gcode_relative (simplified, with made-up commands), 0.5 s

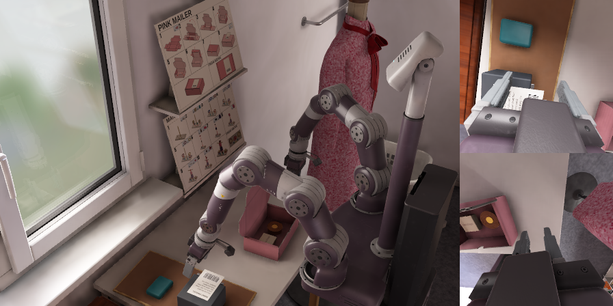R 403 -321 874, 0 10 -99, 13 -99 -10, 30. L 480 240 869, 30 3 -95, 6 -100 -2, 89. Base. Camera -304 1244 2151, 45 -70 -55, -84 -54 0

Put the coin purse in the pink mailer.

T1 G91 G1 X0.2 Y0.3 Z0.0
T2 G91 G1 X62.1 Y61.5 Z-25.0 A-0.6 B-3.4 C-0.8 S94.0
